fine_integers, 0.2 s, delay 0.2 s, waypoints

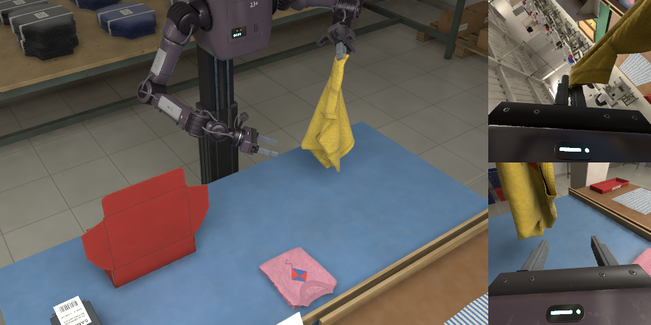R 497 -123 270, 54 77 -34, 83 -55 8, 70. L 546 107 574, 73 -64 -24, 26 59 -76, 3. Base. Camera 1726 -1051 1350, -67 44 -60, 55 83 -1
49747,-12304,26999,-19444,-11139,-14164,6971,54618,10736,57395,-1836,19631,-11202,333,0,0,0

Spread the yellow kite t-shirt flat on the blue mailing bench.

50193,-8498,21975,-18752,-11204,-13638,6971,54693,10721,58723,-1825,19637,-11203,569,2,63,2
